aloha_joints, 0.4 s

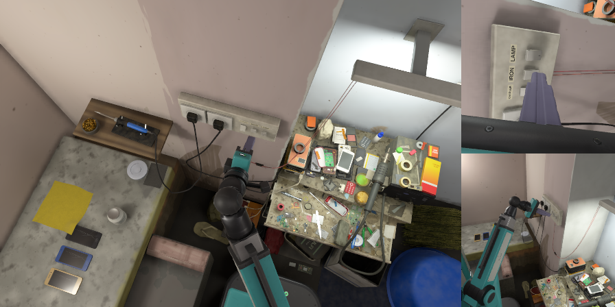R joints -44 134 45 -38 -83 -60, 578 282 1068, 88 0 -47, -47 0 -88, 0. Torso joints 282. Camera 134 214 2075, 36 11 -93, 30 -96 0
[-0.770, 2.338, 0.045, -0.669, -1.444, -1.044, 0.00, 0.282]

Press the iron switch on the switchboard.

[-0.752, 2.327, 0.051, -0.657, -1.428, -1.047, 0.00, 0.282]
